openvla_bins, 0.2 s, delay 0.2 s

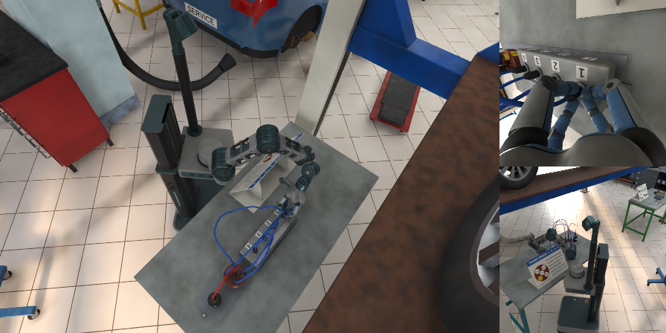R 180 226 1371, -38 80 47, 90 19 40, 13, tips 0 -21 156, 10 0 152, 0 10 152, -23 0 156. Base. Camera 1363, 4 -51 -86

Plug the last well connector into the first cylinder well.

129 127 127 128 128 128 68 128 122 130 135 128 130 128 136 130 120 128 130 128 128 128
